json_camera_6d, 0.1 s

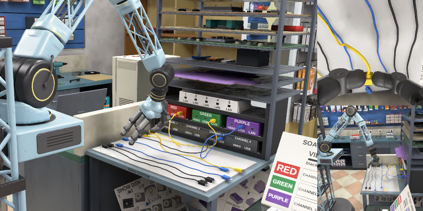R -41 116 1601, -20 83 52, -85 12 -52, 7, tips 0 -18 158, 30 95 176, 0 12 160, -30 104 172. Base. Camera 579, 3 -97 -23
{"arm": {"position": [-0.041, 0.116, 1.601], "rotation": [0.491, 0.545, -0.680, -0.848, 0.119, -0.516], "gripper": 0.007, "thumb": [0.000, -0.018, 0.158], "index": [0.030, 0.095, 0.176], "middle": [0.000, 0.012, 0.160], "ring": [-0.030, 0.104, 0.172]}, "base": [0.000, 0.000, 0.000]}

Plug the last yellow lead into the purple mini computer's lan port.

{"arm": {"position": [0.009, 0.100, 1.590], "rotation": [0.363, 0.599, -0.714, -0.916, 0.089, -0.391], "gripper": 0.000, "thumb": [0.000, -0.010, 0.153], "index": [0.030, 0.095, 0.176], "middle": [0.000, -0.001, 0.152], "ring": [-0.030, 0.100, 0.174]}, "base": [0.000, 0.000, 0.000]}
